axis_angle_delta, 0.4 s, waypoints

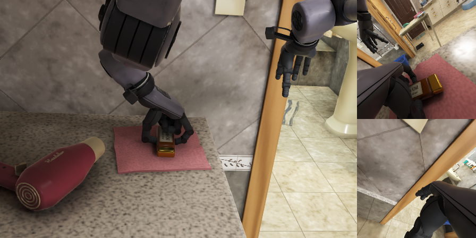R 620 57 106, 0 0 -100, 100 0 0, 96, tips 15 -12 123, 26 105 124, 5 106 125, -16 106 122, -40 102 103. L 413 319 4, 0 0 -100, -38 93 0, 20, tips 15 -22 109, 23 -71 109, 5 -44 68, -11 -40 60, -27 -38 55. Camera -462 206 506, 89 9 -44, 14 -99 8

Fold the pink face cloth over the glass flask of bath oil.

right position: 0.0 0.0 0.0
left position: -0.5 0.7 1.1; rotation: 0.00 -0.01 1.00 4.3; gripper: 0.6; thumb: 0.2 -1.7 -0.5; index: -0.1 1.6 -0.7; middle: 0.0 0.0 -0.3; ring: 0.0 -0.1 -0.4; little: 0.0 -0.1 -0.3
